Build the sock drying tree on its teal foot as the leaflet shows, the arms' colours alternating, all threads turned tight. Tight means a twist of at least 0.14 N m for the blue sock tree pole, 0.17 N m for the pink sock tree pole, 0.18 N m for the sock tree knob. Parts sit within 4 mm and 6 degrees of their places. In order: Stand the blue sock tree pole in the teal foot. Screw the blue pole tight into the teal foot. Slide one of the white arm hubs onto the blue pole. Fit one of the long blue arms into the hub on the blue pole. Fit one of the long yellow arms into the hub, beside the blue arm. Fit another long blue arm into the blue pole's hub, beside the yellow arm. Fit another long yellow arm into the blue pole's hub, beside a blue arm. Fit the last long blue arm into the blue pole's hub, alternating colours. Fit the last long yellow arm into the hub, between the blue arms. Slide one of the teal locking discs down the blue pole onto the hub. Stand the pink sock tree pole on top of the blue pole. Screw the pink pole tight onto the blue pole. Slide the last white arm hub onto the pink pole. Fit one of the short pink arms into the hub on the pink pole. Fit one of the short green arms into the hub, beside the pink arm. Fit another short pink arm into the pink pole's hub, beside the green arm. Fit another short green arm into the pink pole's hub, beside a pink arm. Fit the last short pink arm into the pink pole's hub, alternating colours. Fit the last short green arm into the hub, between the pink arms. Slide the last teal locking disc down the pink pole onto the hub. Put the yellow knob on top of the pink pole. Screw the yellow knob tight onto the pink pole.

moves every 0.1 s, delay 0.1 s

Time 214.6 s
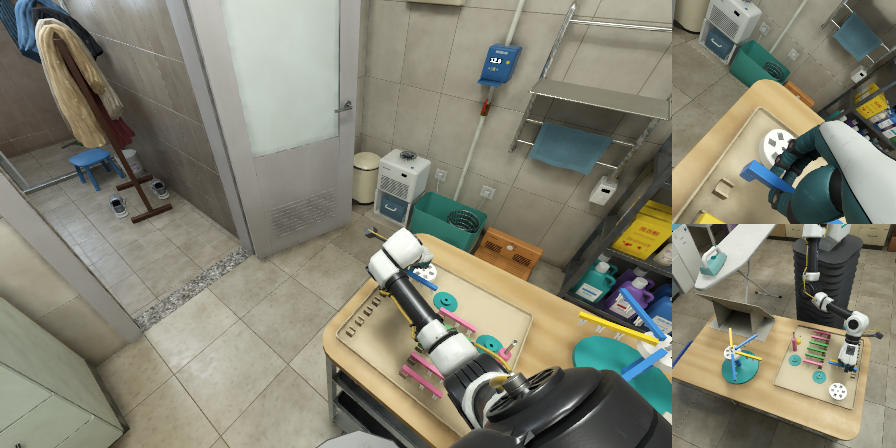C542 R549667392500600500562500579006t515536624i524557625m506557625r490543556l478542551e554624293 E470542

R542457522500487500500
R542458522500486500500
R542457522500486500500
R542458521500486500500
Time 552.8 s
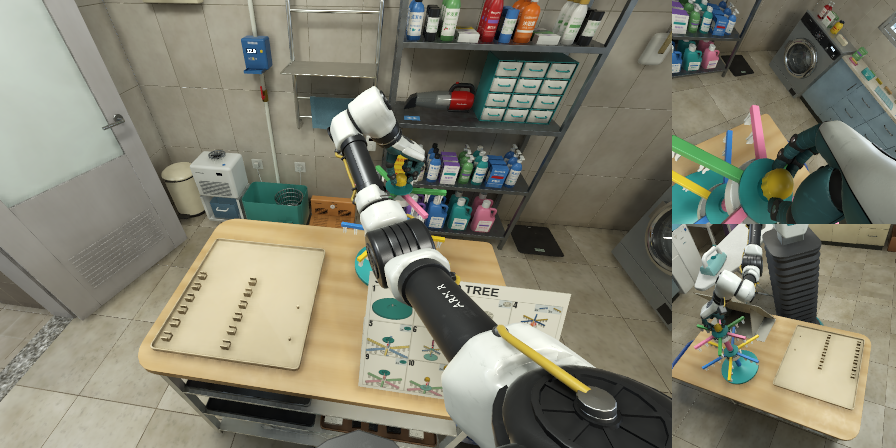C542 R538605415500600500596500529023t512527624i524566625m506566625r490543556l478542551e520587333 E470542

R499497499500491500500t500499500i500501500m500501500
R500497499500474500500t500497500i500503500m500503500
R500498499500457500500t500497500i500503500m500504500
R501498498500447500500
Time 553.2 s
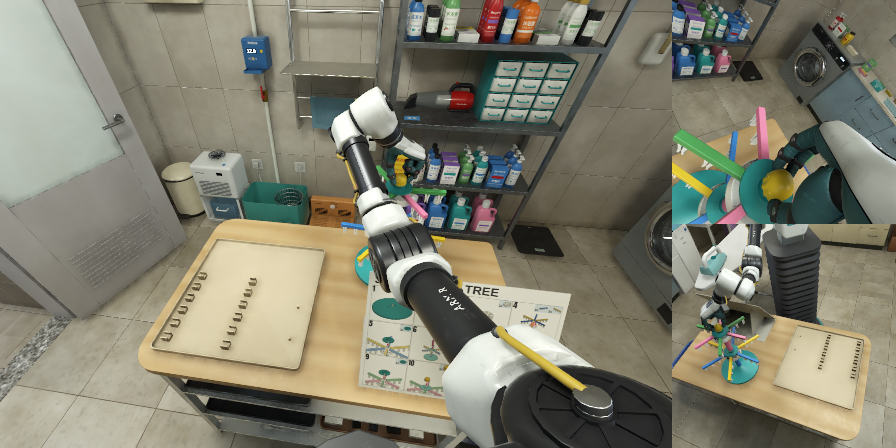C542 R537605416500600500590500543027t512525624i524567625m506568625r490543556l478542551e522590331 E470542

R500498497500444500500m500501500
R500498497500442501500t501499500i500501500r500499501l500499501
R499498498500442501500m500499500
R499498498500442501500r500500503l501499502
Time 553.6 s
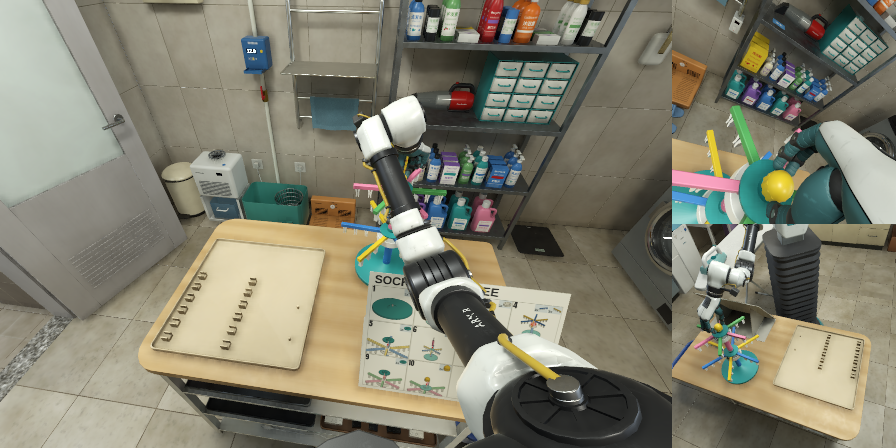C542 R538605415501600500539500592032t512523624i524570625m506570625r490542556l478542551e539599326 E470542

R499498498500443501500t502500500m500501500r500500504l501498503
R499498498500444501500m500501500r500499503l501499505
R499498499500447501500r500499506l500499504
R499497499500463501500t501500500r500499505l500500504
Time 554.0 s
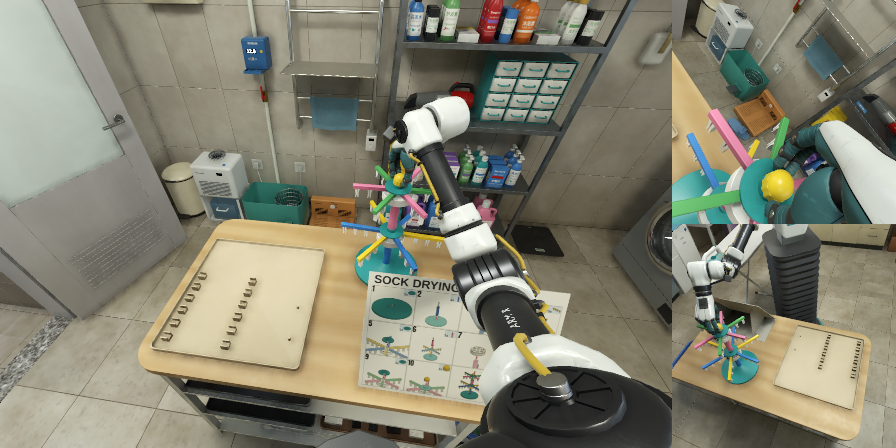C542 R537605415501600500457501590032t514523624i524570625m506570625r490541561l479540556e558592325 E470542

R500498498500483502500l500500502
R500498498r500500502l501500502
R500498498
Ri499500500
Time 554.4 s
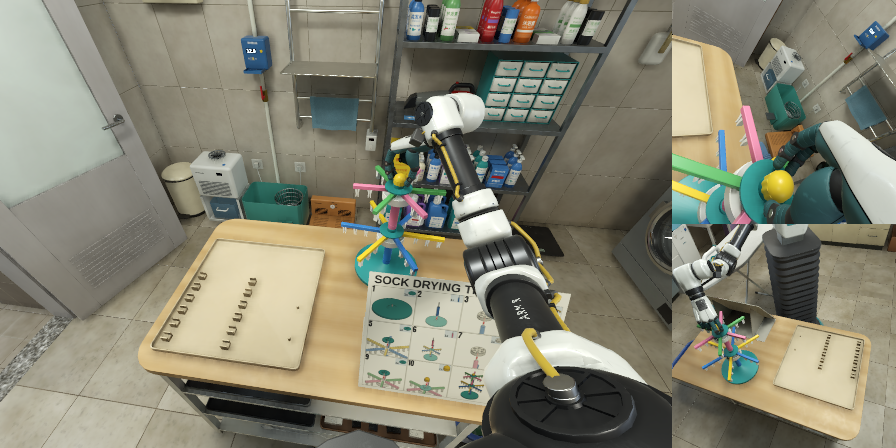C542 R537605415500600500437500577033t515523624i524570625m506570625r490540565l478539559e559590326 E470542

hold
Rt500505500i500495500m500496500
Rm500495500
R500498499t500505500i500495500m500495500
Rt500501500i500499500m501500500
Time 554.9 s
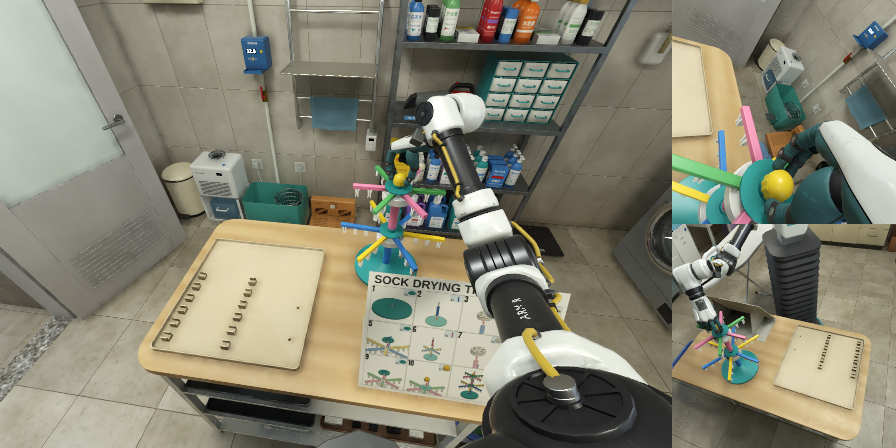C542 R537605415499600500437500578028t515525625i524567626m506568625r490540566l479539560e559590326 E470542

R500498498500501499500t501512497i499494498m500496498r500500499l500500499
R500499498500502499500t502525492i498488496m499490496r500500497l500500497
R500498498500503500500t504533487i498484495m499485494
R500498498501505500500i498484495r500500497l501500497
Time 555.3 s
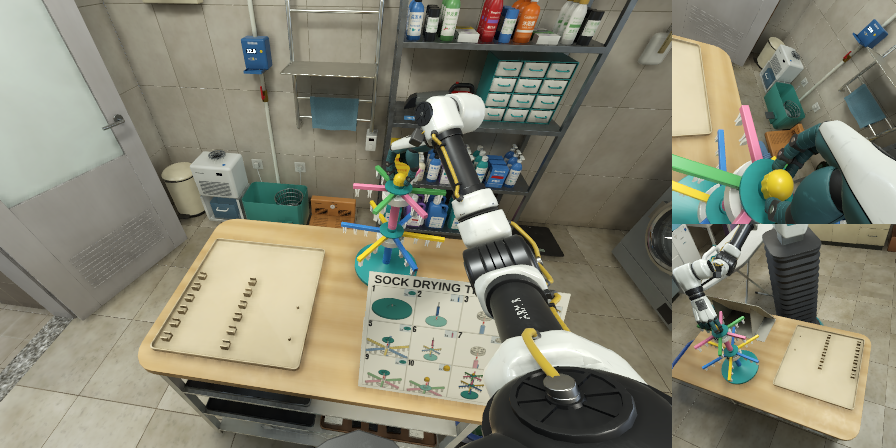C542 R537605415500600500438500578024t515527624i524566625m506566625r490540565l479539558e559590326 E470542

R500497499501508500500t504532488i497483495r500500497
R499497499500513500500t504531488l501501498
R499498499500517500500r500500497l500500498
R499498499500519499500t506530489i497484495l500500498
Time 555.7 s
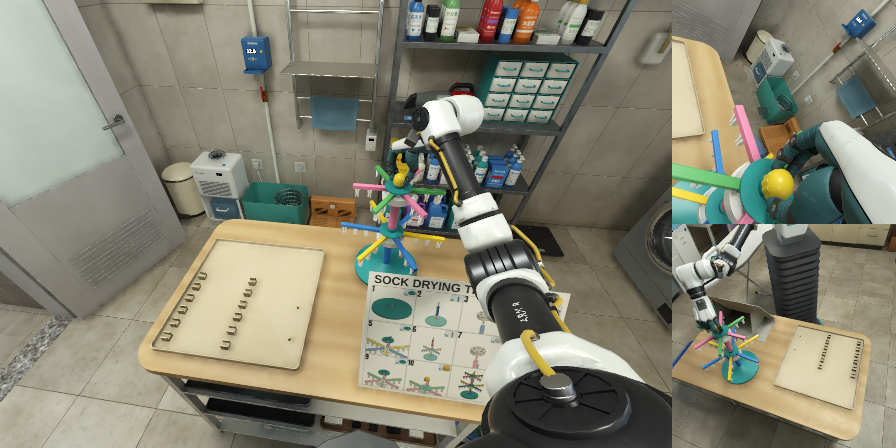C542 R537605416499600500446499584022t513528624i524565625m506565625r490540561l479540555e559592325 E470542

R500498499500519499500t508528490i498485495m499488495r500501497l500500498
R500498499500518500500i498487495l500501498
R500498499500516500500t510526491r500501498
R500498499500514499500t511526491i497488496m500489496r500501498l500501499
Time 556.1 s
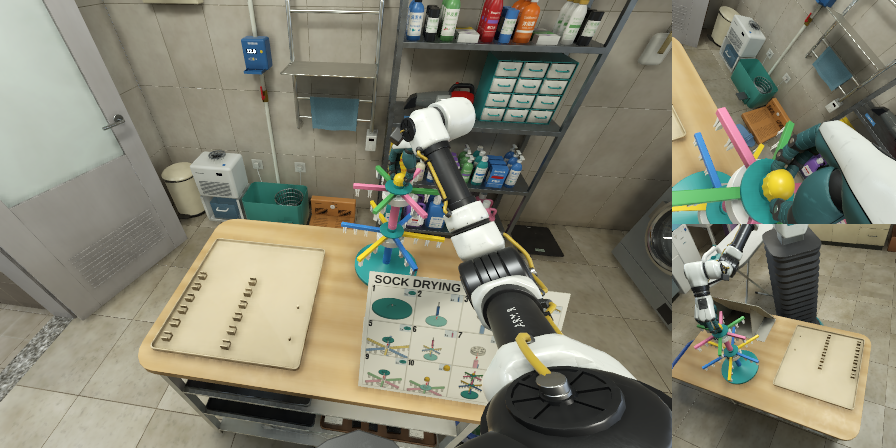C542 R537605416499600501468499595021t510528624i525564625m506565625r490541558l479540552e558595323 E470542

R500498499500512499500t512525491l500501499
R500498499500509499500t513525492r500501499
Rt514525492r499502499
hold
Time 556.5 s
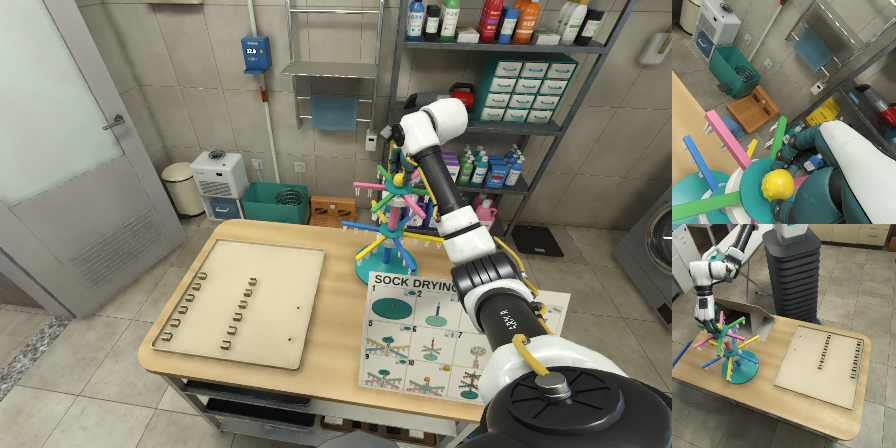C542 R538605416500600501483499598021t509528624i525564625m507565625r490542556l478541551e555597323 E470542

hold
R499498499500500500500t513523492i497488496m499490496
R499498499500498500500t506511497i498494498m499495498
R499498499500493500500t499500500i500501500m500501500
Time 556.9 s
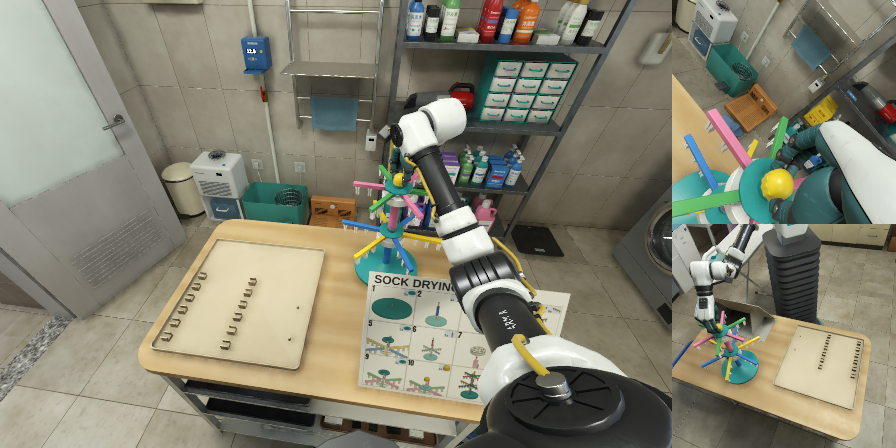C542 R537605416500600501483500599021t511528624i525564625m506565625r489543556l478542551e555597323 E470542

R499498499500483500500t500498500i500502500m501503500
R499498498500473500500t500496500i500504500m501505500
R500498498500467500500i500504500
R500497498500467500500t500498500m500502500
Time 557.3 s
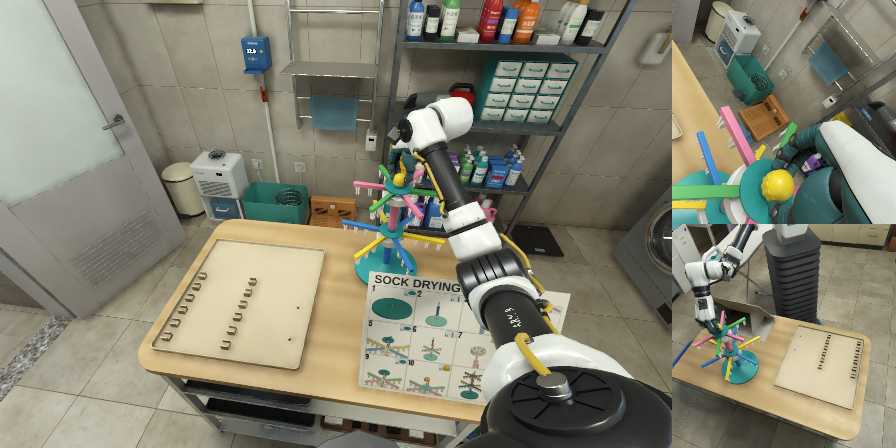C542 R537605416500600500463500593028t510524624i525567625m507568625r489543556l478542551e558594324 E470542

R500497498500478501500t502499500r500498504l500499503
R499497498500490501500t503500500i499501500r500499503
R499498498t503500500m499501500r500498506l501498506
Rt503500500i499501500r500499504
